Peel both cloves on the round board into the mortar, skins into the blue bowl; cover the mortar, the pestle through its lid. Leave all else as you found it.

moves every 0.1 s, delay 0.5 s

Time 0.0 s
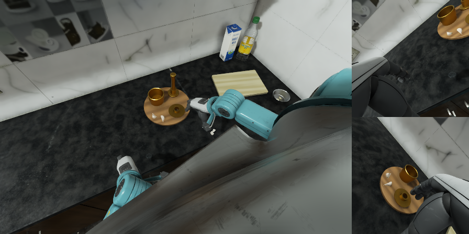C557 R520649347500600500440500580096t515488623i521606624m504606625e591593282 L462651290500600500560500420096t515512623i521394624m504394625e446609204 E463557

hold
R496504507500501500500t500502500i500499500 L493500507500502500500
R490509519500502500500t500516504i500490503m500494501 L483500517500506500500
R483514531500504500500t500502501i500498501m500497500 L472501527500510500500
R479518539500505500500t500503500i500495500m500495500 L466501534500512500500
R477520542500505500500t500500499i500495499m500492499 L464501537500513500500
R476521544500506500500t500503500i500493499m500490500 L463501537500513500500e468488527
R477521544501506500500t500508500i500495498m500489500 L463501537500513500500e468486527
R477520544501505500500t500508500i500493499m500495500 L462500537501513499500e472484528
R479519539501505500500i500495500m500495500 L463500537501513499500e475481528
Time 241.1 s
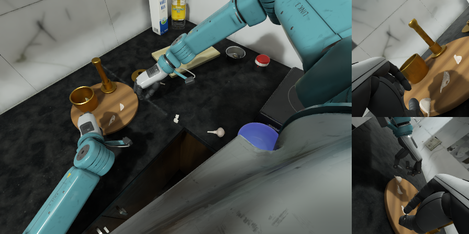C557 R469621353471596502413474458000t515536624i516558626m506544574e551533345 L428630325475590536550544425009t517471606i518436608m506457574e423600221 E463557

hold
hold
L500500498
L500501498
L500503498
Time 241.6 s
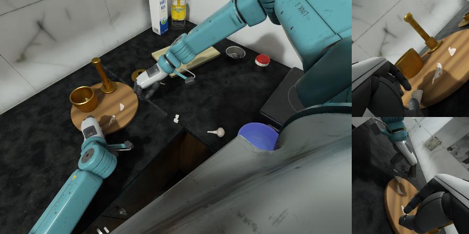C557 R469621353471596502413474458000t515536624i516558626m506544574e551533345 L428637325475590536550544426009t517471606i518436608m506457574e424601221 E463557

L500504500
L500503500
L500503500
L500504500i500499500
L500504500
L500504500
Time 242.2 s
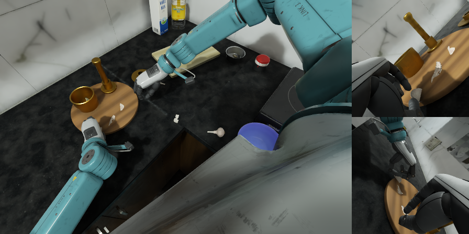C557 R469621353471596502413474458000t515536624i516558626m506544574e551533345 L428637324475590536550544426009t517471606i518436608m506457574e424601220 E463557

hold
Li499500501
hold
Li499500502
L499504500t500501500
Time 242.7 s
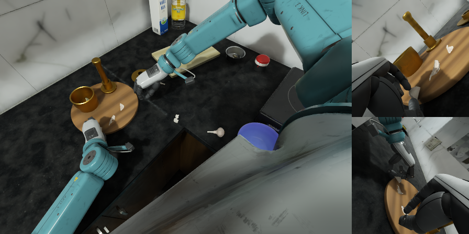C557 R469621353471596502413474458000t515536624i516558626m506544574e551533345 L428639325475590537550544426009t517471606i518435607m506457574e425601220 E463557

L499504501
L499506502
L499507502
L499508502i499499502
L499506502
L500504500t500499500i500500499
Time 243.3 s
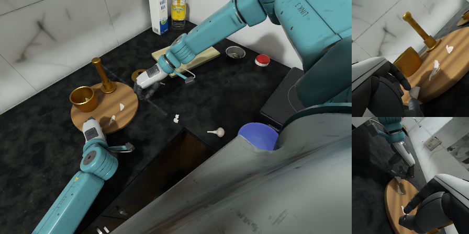C557 R469621353471596502413474458000t515536624i516558626m506544574e551533345 L428638325475590537550544426010t517471606i518436607m506457574e425601220 E463557

hold
Lt501500500
hold
hold
L499496501t501501501
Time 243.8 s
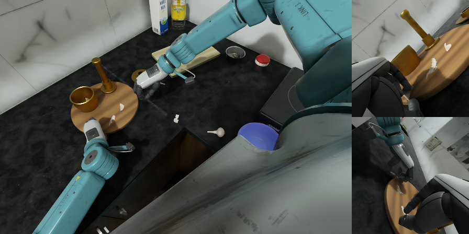C557 R469621353471596502413474458000t515536624i516558626m506544574e551533345 L428640325475590536550544425010t517471606i517435609m506457574e425601221 E463557

L498489500
L495484500e491496499
L492485499
L494491499
R500500500
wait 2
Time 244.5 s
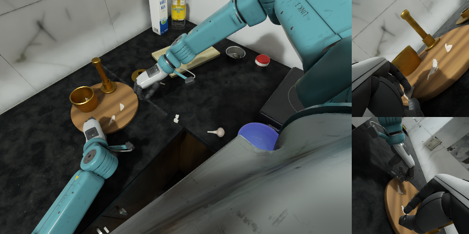C557 R469621353471596502413474458000t515536624i516558626m506544574e551533345 L427638325476590536550544425010t518471607i517435608m506457574e424600221 E463557

L499500503495500496500
L498501506489500493500
L498501508486500491500
L499501507486500490500
L499501507486500490500
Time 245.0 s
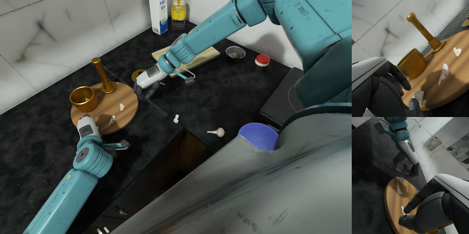C557 R469621353471596502413474458000t515536624i516558626m506544574e551533345 L425635325475590536550544426010t518471607i517435608m506457574e422600220 E463557

L499502507486500490500
L499505506489500492500
L499508503493500495500
L500507500
L500504497
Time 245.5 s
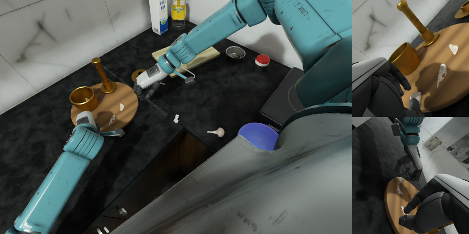C557 R469621353471596502413474458000t515536624i516558626m506544574e551533345 L425636327490598515555518419010t518471607i517435608m506457574e422596230 E463557

L500502495500500500500
L500501495
hold
L500499499
L500495500501500501500
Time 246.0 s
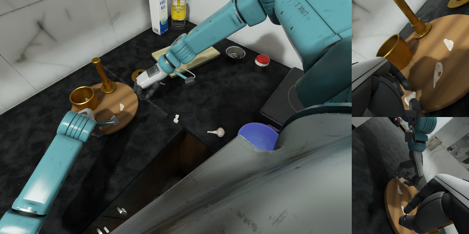C557 R469621353471596502413474458000t515536624i516558626m506544574e551533345 L425639328498600504556504417010t518471607i517435608m506457574e422593234 E463557

L500490500503500503500
L500492498508500506500e495503490
L499496496512500508500
L499500494514500509500
L499500495515500510500
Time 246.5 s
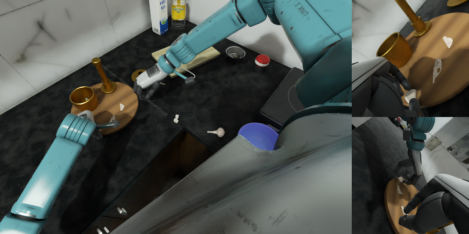C557 R469621353471596502413474458000t515536624i516558626m506544574e551533345 L425638327498600504556505417010t518471607i517435608m506457574e422594233 E463557

L499501495514499510500
L500500495512499508500
L500500497508500505500
L500500499
hold
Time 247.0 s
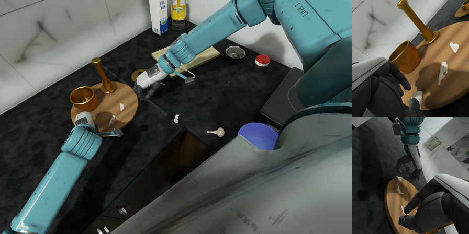C557 R469621353471596502413474458000t515536624i516558626m506544574e551533345 L424636326484596524554529421010t518471607i517435608m506457574e421597225 E463557

hold
L500503501
L500506501
L500507501
L500506500
